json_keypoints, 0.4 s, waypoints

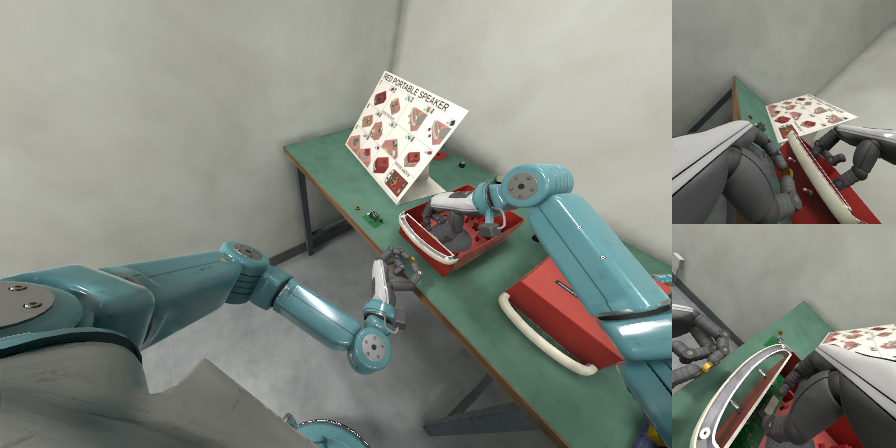R 618 5 70, 0 0 -100, 46 89 0, 17, tips 16 22 124, 16 64 123, 6 44 73. L 533 28 47, 84 -54 1, -54 -84 0, 3, tips 18 -34 106, 19 -59 107, 6 -44 66. Base. Head 29 46. Camera 183 39 478, 61 33 -72, 48 -88 0
{"right": {"points": [618.3, 5.5, 189.7, 609.7, -11.5, 69.7, 626.8, 21.6, 69.6], "thumb": [15.7, 21.7, 123.8], "index": [16.3, 64.3, 123.4], "middle": [6.4, 43.7, 73.2]}, "left": {"points": [431.6, 92.6, 46.4, 526.6, 18.4, 47.4, 539.0, 37.7, 47.4], "thumb": [17.6, -33.6, 105.9], "index": [19.0, -58.7, 107.3], "middle": [6.5, -44.3, 66.2]}, "base": [0.0, 0.0, 0.000], "head": [0.503, 0.807]}

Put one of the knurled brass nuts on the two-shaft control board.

{"right": {"points": [618.0, 5.4, 173.7, 607.8, -14.5, 53.7, 628.7, 24.6, 53.6], "thumb": [14.8, 19.5, 124.5], "index": [15.4, 74.3, 125.1], "middle": [6.4, 43.7, 73.1]}, "left": {"points": [456.4, 75.1, 42.2, 551.2, 0.7, 41.4, 562.5, 18.0, 41.4], "thumb": [17.5, -34.2, 106.1], "index": [19.3, -56.2, 106.1], "middle": [6.5, -43.3, 67.1]}, "base": [-0.1, 0.0, 0.000]}
